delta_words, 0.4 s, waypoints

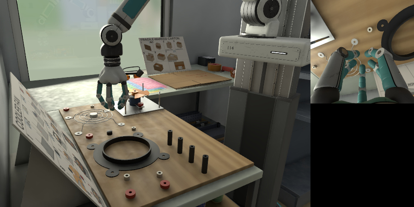R -150 313 870, 1 100 1, -71 1 -71, 32, tips 0 -24 147, 23 -8 147, 14 19 146, -14 20 147, -23 -7 147. Base. Camera 1243, 0 33 94, 100 -1 0

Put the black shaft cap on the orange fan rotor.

R left 12 down 13 near 50 ccw 5 close 1t500500500i500500500m500500500r500500501l501500500
